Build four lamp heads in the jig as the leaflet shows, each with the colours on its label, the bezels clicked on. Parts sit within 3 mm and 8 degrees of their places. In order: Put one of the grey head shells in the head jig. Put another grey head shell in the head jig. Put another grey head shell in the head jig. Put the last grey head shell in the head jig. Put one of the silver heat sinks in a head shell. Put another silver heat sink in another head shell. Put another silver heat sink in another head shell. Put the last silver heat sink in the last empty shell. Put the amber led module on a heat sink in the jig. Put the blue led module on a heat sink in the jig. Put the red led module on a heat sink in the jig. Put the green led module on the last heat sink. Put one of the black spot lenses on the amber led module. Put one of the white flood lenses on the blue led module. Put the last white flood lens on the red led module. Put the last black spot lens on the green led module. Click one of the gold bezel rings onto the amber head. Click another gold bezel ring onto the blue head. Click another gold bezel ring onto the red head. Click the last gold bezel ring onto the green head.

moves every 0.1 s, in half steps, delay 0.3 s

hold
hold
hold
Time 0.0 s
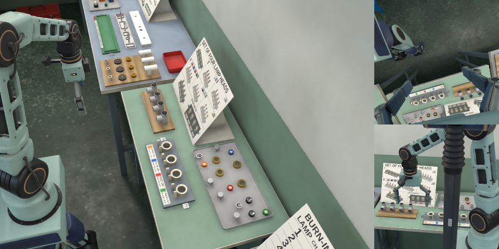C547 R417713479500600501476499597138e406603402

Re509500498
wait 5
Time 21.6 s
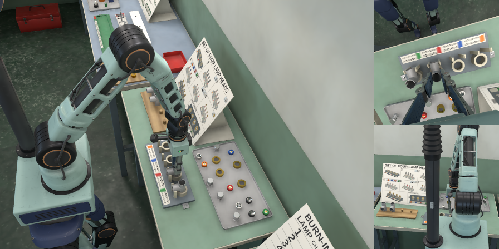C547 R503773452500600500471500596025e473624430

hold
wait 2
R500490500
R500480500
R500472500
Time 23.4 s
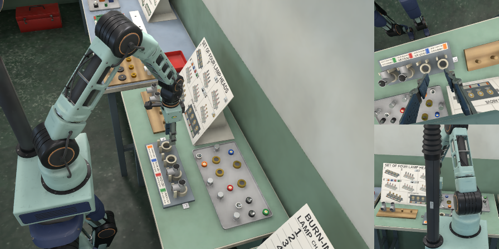C547 R495761488500600500472500596048e463623447

R475498605
R475498605
R477498604
R478498602
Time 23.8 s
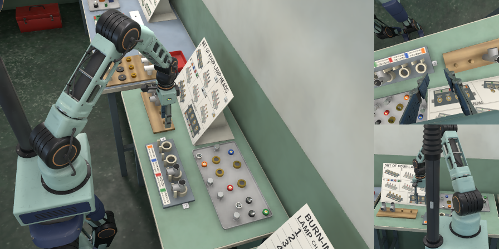C547 R490761508500600499471500596048e461628456

R475498603
R475500603
R476500599
R480506584
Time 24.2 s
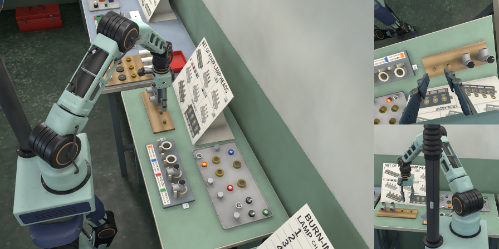C547 R484760534499600499471500596048e458640471

R485514564
R493520535
R498522514
R501516502
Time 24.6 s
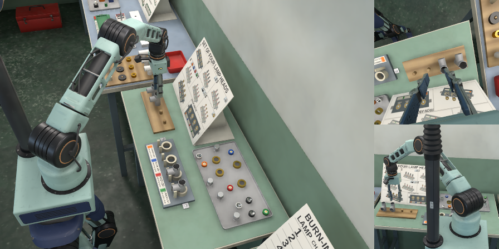C547 R480760552499600499471500596048e455649480

hold
R500502500
hold
hold
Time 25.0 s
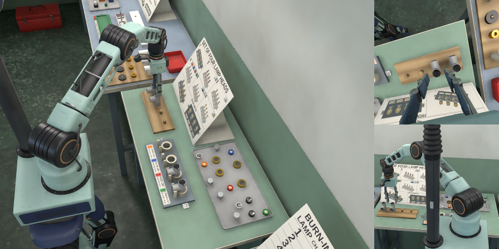C547 R479764557499600500471500596048e455655483

hold
R501514498
R501530498e507516504
R500534500e507520506
R498528499e505516505
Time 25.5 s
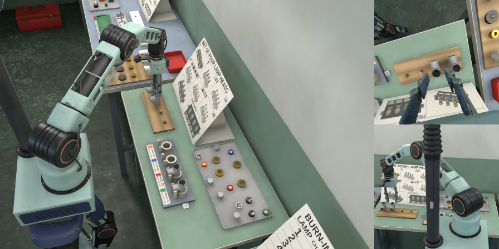C547 R479765557500600500471499596048e455656483

R498516499e501508502
R500508500e499504502
Re499502502
R500502500
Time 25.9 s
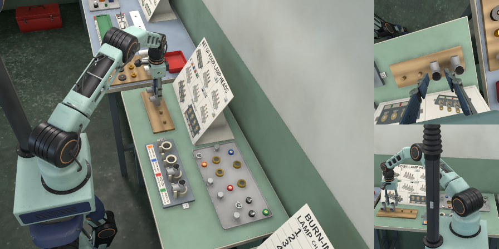C547 R479771557499600500471500596048e456659484

R500500500500500500468
R500500500
hold
hold
